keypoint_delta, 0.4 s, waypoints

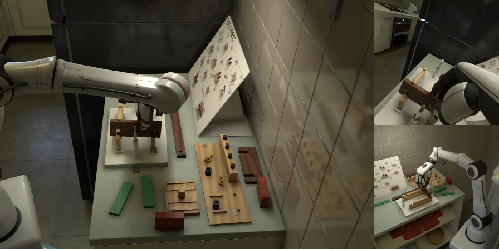R -105 827 1031, -19 97 11, -9 -13 99, 6, tips 23 58 173, 33 86 177, 8 85 176, -14 61 79, -31 59 72. Base. Camera 950, 2 62 78, 100 -3 0

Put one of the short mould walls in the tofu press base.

R490501514514500483515506472t502519492i498487496m500490496r500500500l501500500 B500500500
